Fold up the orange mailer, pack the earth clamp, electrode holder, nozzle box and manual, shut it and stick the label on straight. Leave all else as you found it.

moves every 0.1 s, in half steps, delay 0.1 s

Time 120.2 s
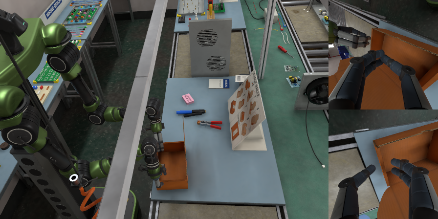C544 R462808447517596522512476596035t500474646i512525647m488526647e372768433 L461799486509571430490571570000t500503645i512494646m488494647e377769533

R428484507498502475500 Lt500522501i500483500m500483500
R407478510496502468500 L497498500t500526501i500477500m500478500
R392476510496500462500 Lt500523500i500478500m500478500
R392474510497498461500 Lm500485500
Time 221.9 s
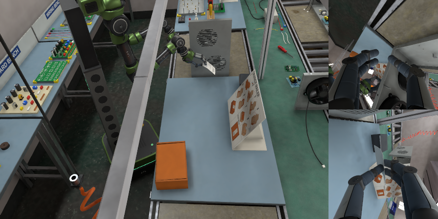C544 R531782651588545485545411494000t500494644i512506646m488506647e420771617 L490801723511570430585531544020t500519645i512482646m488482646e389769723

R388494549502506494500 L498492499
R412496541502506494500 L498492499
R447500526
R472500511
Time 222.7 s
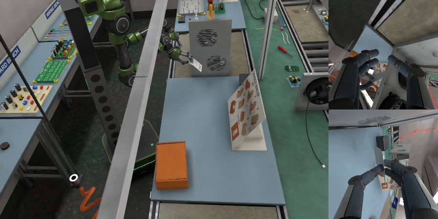C544 R514782659589542482541409491000t500494644i512506646m488506647e412771612 L490800723511570429585531544020t500519645i512482646m488482646e390769723

hold
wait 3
L497498497 B499499499
B497495498
L497498497 B494489495
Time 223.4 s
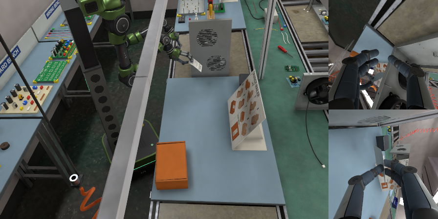C544 R514782658589542482541409491000t500494644i512506646m488506647e412771612 L490800722511570429585531543020t500519645i512482646m488482646e389769722

B491483492
B488477489
B485472486
B482467484
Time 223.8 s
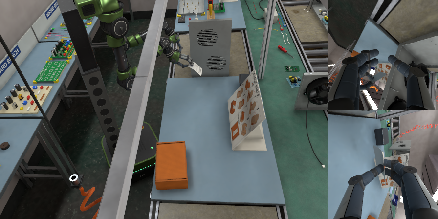C544 R513782643588542479541409490000t500494644i512506646m488506647e409771599 L491800707508570429586531541020t500519645i512482646m488482646e391769710

B479462482
B477458480
B475454477
B472450475
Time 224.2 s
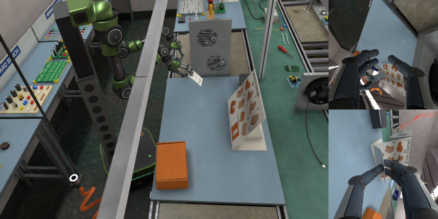C544 R511782618587542474540409488000t500494644i512506646m488506647e406771583 L492800684505570429588531536020t500519645i512482646m488482646e392769695

B470447474
B469444473
R497498497 B467441471
Rt500508496i500490495 B466439470
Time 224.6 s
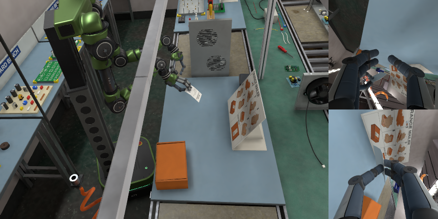C544 R503782575584542467539409484000t500494644i512506646m488506647e394771547 L491800642498570429591531528020t500519645i512482646m488482646e392769659

B465438469
B464437469
B464436469
B464436469
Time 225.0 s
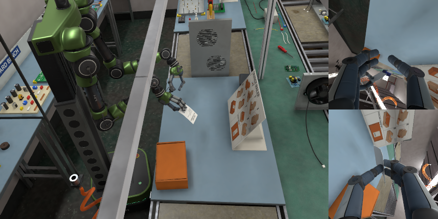C544 R492782531581542459538409481000t500493644i512506646m488505646e381771514 L485800599491570429593531519020t500519645i512482646m488482646e388769626

B465437469
B465438469
B466440470
B467442471
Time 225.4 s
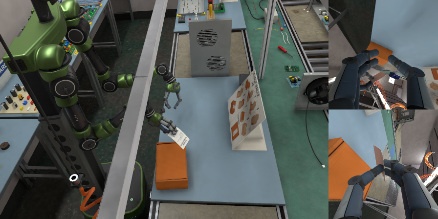C544 R476782490577542452536409477000t500493644i512506646m488505646e364771483 L476800558485570430595531510020t500519645i512482646m488482646e382769594

B469444473
B470447474
B472450476
B475454477
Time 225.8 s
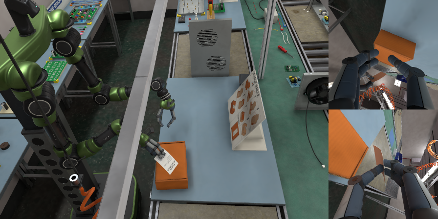C544 R460782455572542446534409474000t500493644i512506646m488505646e347771458 L465800523479570432595531503020t500519645i512482646m488482646e374769567

B478459480
B480463482
B482468484
B485473487
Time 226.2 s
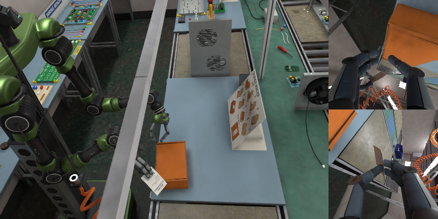C544 R447782432569542442532409472000t500493644i512506646m488505646e335771441 L456800499475570433595531498020t500519645i512482646m488482646e368769548

B488478490
B492484492
B495490494
B497495498
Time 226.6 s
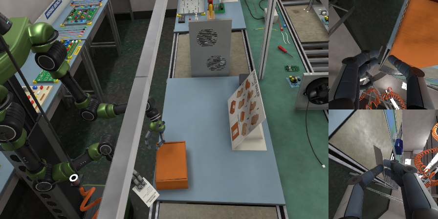C544 R440782421568542440531409472000t500493644i512506646m488505646e329771433 L451800489474570434595531495020t500519645i512482646m488482646e365769540

hold
hold
hold
hold
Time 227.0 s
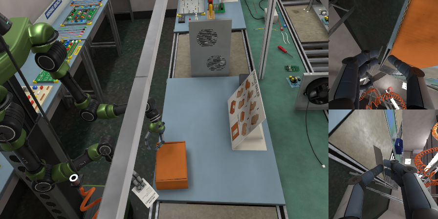C544 R440782422568542440532409472000t500493644i512506646m488505646e328771433 L451800489474570434595531495020t500519645i512482646m488482646e364769540

hold
R499502523500492497500 L508496497501490508500
R500508552500482494500 L522492495500478518500
R503514592498468493500 L539486491500464531500
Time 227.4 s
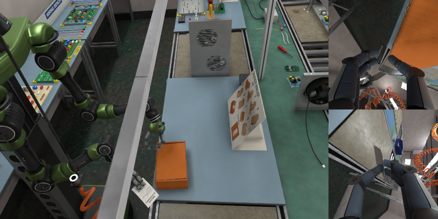C544 R440782423569542441531409472000t500493644i512506646m488505646e328771433 L451800489474570433594533498020t500519645i512482646m488482646e364768540

R508520620498456493500 L550484490499450541500
R519526637498448493500 L560480485500442550500
R531532645497444495500 L564478484501436554500
R546538644495442496500 L565478482501432554500
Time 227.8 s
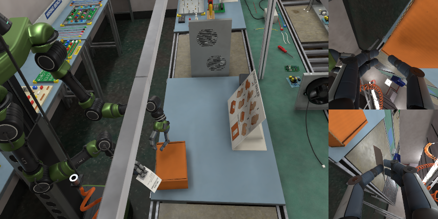C544 R443786446584538462534407483000t500493644i512506646m488505646e326771431 L461797487478563425578557525020t500519645i512482646m488482646e375765538

R562540640495442496500 L565478482503430552500
R578536627495446496500 L564478484503430552500
R591532612498452496500 L564476484503428552500
R590524585500462497500 L562476482504428551500
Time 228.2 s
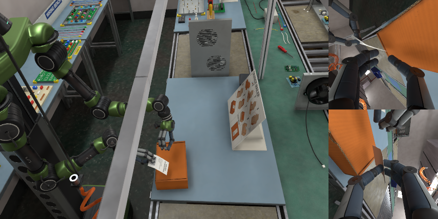C544 R453792465592535484535407495000t500493644i512506646m488505646e331771434 L471794484489559420548574548020t500519645i512482646m488482646e383761536

R580518557501474498500 L560476482505428549500
R552510531 L558476481505428546500
Rt500508497m500490495 L554476483505430544500
R507500504 L544478485506440536500
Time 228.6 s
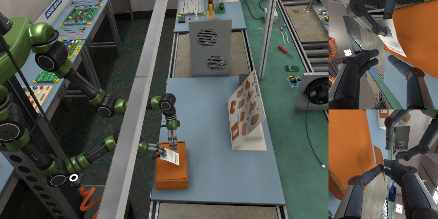C544 R466795475594535498535406500000t500493644i512506646m488505646e342770439 L483790481507560421499580560020t500519645i512482646m488482646e395754532

R500498500501498498500 L533482489505452528500
L522488493503470518500
hold
hold
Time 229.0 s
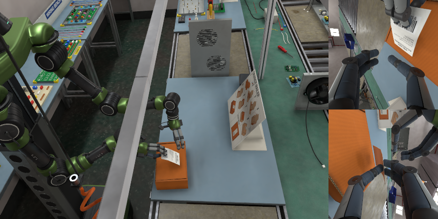C544 R466795475594534499534406499000t500493644i512506646m488505646e342770439 L488788479516563424476577559020t500519645i512482646m488482646e399750530

hold
hold
R504512501497502503500
R509526502494502508500
R507534504494502516500 L497498500
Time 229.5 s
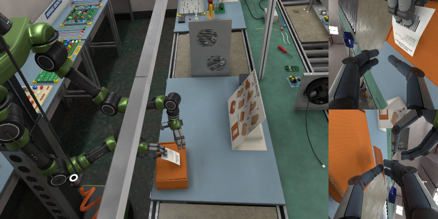C544 R466796475594535498535406500000t500493644i512506646m488505646e343770440 L488788479516563424475577559020t500519645i512482646m488482646e400750530

R503538503495502525500 L497498500
R496536502497502534500
R492534501499500541500 L496502499
R487532500501500548500 L492520494
